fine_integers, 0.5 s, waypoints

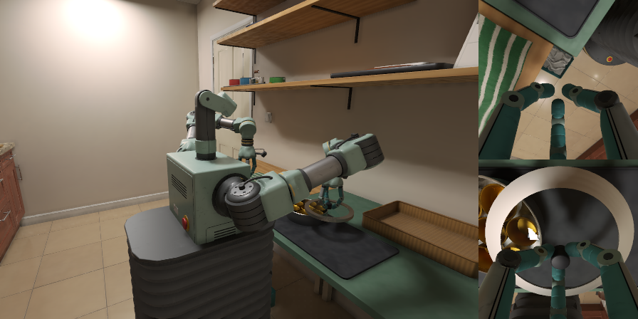R 549 -59 116, 0 0 -100, -52 -86 0, 17, tips 0 -14 146, 16 9 146, -15 9 146. L 364 295 180, 0 0 -100, -49 -87 0, 12, tips 0 14 147, 12 -7 147, -12 -7 147. Base. Camera -269 -699 546, 49 84 -24, 86 -51 1
54858,-5878,11556,-30262,8410,-72,1719,0,-1388,14573,1568,929,14579,-1512,915,14586,36417,29491,17993,30364,-7934,-2,1241,0,1422,14682,1236,-687,14699,-1217,-742,14672,0,0,0

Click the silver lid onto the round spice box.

55219,2814,11564,-30246,8399,-79,276,0,269,13615,-832,-271,13079,888,-285,13186,36407,29480,17998,30362,-7934,-4,1199,0,1355,14682,1226,-680,14702,-1189,-715,14669,-18,15,0
